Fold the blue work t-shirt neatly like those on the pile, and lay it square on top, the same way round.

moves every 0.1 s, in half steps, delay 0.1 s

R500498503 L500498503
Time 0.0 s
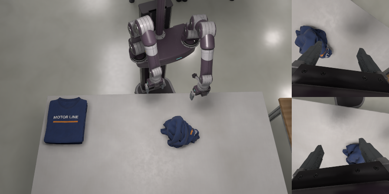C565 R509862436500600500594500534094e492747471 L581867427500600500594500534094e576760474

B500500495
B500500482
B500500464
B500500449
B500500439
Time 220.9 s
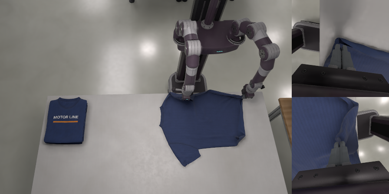C565 R564903437500599514497486599002e561784460 L677917449500600505503505400006e672792463

R501534447493500500500 L502508479504500499500
R502534449493500500500 L502510479506500501500
R500536450e501526487 L502512479506500501500e496528498
R500540453 L501514482506500501500
R500544453497500500500 L501514482507500500500
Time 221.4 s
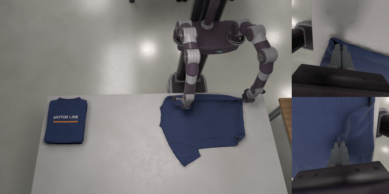C565 R564913423500599510497490599002e561797454 L678921443499599511503511401006e671799461

R500546453494500499500 L503516480507500500500
R499548458 L504520482504500499500
R499540466 L502516486504500499500
R499532476496500501500 L500512490504500499500
R500522483 L500508493
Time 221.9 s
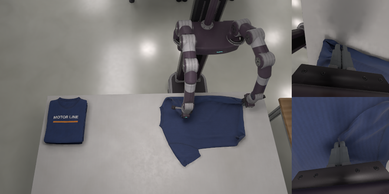C565 R564924413500600508497492600002e561812451 L678925438500599517503517401006e671806458

R500514490 L500504497500500500500
hold
hold
L498498501
hold
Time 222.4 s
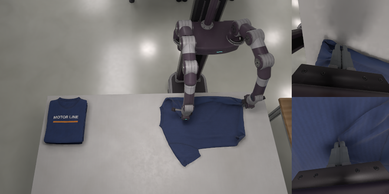C565 R564926411500600507497493600002e561815450 L678926437500599517503517401006e671807458

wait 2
R498500501
R499500498 L500498500
R500500493 L500498497
R500502490 L501498494
R501504487497500500500 L502498489501500502500
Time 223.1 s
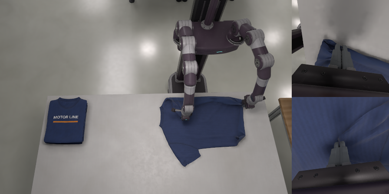C565 R564926410500600508497492600002e561816450 L679926436500599517503517401006e671808458

R499506486 L503498488
R500504480 L503498488
R500504483 L502498489
R499504486 L500498490
R499504488 L500500493
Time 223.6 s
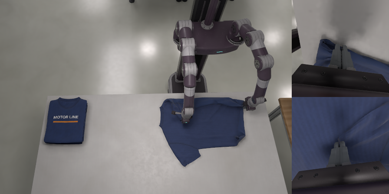C565 R565928405500600507497493600002e561821450 L679926433499598518503518402006e671809457

R500502493 L501498494
R501500494
L500498500
hold
hold
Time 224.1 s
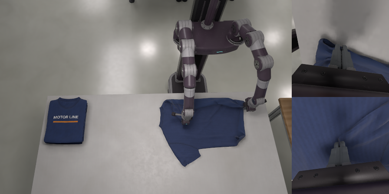C565 R565929403500600507497493600002e561824450 L679926432499598518503518402006e671810457

hold
R498496501500500500511
R498496501500500500524
R500496503
R500496503499500498506
hold
